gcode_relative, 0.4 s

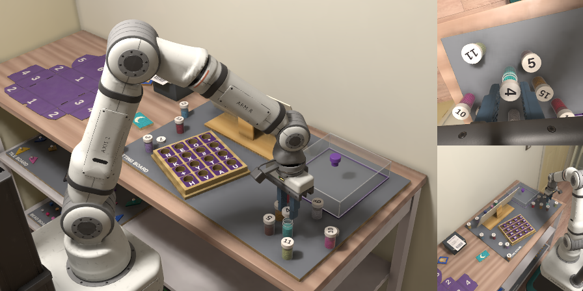R 404 -293 96, -1 1 -100, 16 99 1, 27. Base. Camera -397 -885 996, 57 58 -58, 68 -73 -5

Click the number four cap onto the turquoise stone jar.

G91 G1 X-0.4 Y-1.1 Z-1.6 A0.0 B0.0 C0.0 S15.3
